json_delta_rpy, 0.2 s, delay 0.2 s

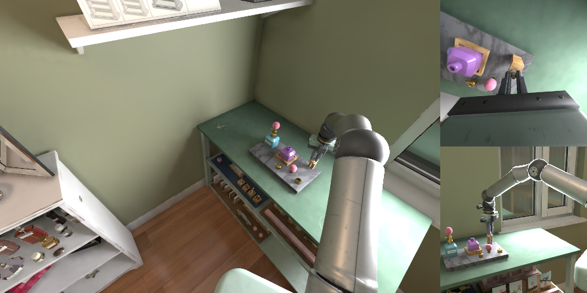R 717 -11 115, 0 0 -100, 0 -100 0, 11. Base. Camera 6 182 795, 64 27 -72, 39 -92 0

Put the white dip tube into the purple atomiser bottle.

{"arm": {"position": {"x": 0.2, "y": 0.1, "z": 18.9}, "grip": 0.00}}
